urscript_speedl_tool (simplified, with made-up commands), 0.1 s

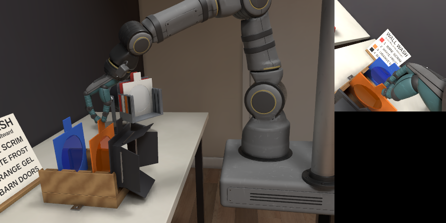R -180 208 750, 0 100 0, -97 0 23, 4, tips 13 31 105, 18 46 106, 4 49 105. Base. Camera 413, -2 26 97, 100 6 0

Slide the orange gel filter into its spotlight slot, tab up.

speedl(in_tool([0.000, -0.002, 0.017, 0.00, 0.00, 0.00]), a=5)
rq_move(255)
set_thumb([0.000, 0.012, 0.000])
set_index([0.000, 0.000, 0.000])
set_middle([0.000, -0.014, 0.001])
set_base([0.000, 0.000, 0.00])
